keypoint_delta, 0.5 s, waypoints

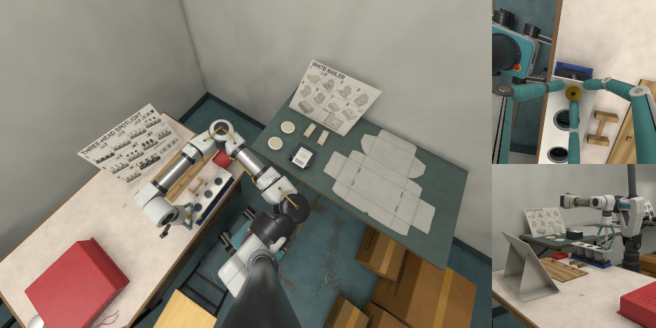R -284 860 46, 0 100 0, -59 0 81, 32, tips 0 -22 199, 19 11 199, -19 11 200. Base. Camera 987, 0 93 36, 100 0 0

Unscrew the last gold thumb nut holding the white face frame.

R500500501440500503560500494t500500500i500500500m500500500
